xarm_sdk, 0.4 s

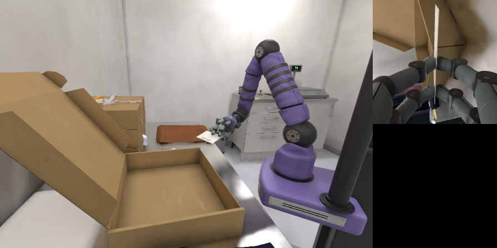R 384 37 107, 28 93 -26, -7 -25 -97, 0, tips 19 -4 146, 18 7 146, -18 5 146, -18 -6 145. Camera 171 792 398, 42 -86 -30, -89 -45 2
arm.set_servo_cartesian([384.2, 37.2, 106.7, -105.0, 0.0, -16.7])
arm.set_gripper_position(0)
arm.move_thumb(18.6, -4.3, 146.4)
arm.move_index(18.4, 7.2, 146.1)
arm.move_middle(-18.4, 5.5, 146.0)
arm.move_ring(-18.4, -6.3, 145.5)

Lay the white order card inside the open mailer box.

arm.set_servo_cartesian([403.7, 125.4, 133.5, -112.1, 0.0, -12.0])
arm.move_thumb(18.6, 5.4, 142.3)
arm.move_index(18.4, -6.7, 139.2)
arm.move_middle(-18.4, -5.5, 140.9)
arm.move_ring(-18.4, 4.4, 140.0)
